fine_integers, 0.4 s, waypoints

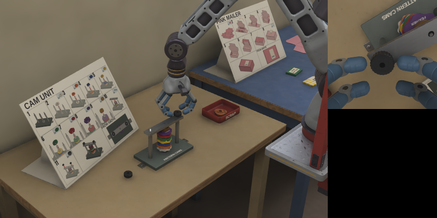R 703 302 906, 0 -1 -100, 46 89 -1, 35, tips 18 -25 130, 18 25 130, -18 25 131, -18 -25 131. Base. Camera -291 1374 1746, 61 -62 -49, -71 -70 1
70336,30172,90609,7360,30524,-93,3470,1809,-2549,13039,1842,2521,13042,-1842,2498,13061,-1842,-2481,13068,0,0,0

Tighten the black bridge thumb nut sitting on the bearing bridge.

70337,31846,90629,-8164,30318,54,3490,1811,-2596,13056,1842,2508,13049,-1842,2514,13090,-1842,-2427,13033,-1,-30,-2
